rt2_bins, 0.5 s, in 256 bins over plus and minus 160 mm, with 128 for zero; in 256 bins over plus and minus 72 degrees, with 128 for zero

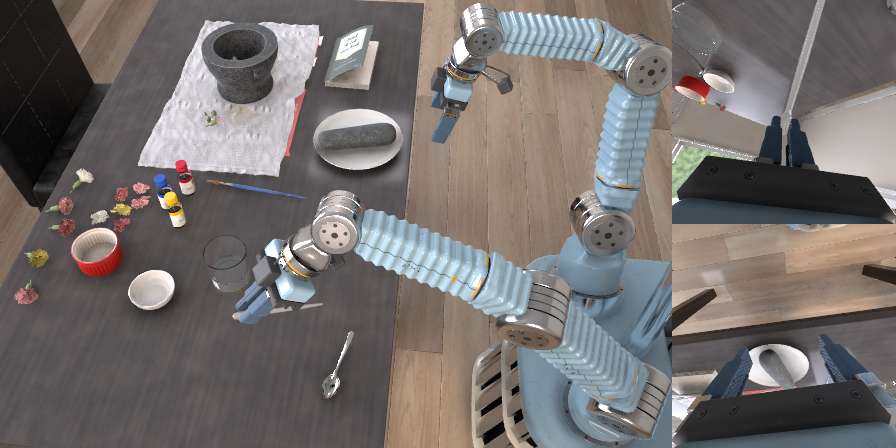R 426 -275 128, 26 0 -97, -5 100 -1, 94. L 706 246 166, 63 26 -74, -45 89 -8, 12. Camera 465 786 1046, 11 -63 -77, -99 -13 -3

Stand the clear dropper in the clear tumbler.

0 128 128 128 128 128 128 0 175 69 179 138 68 129 229
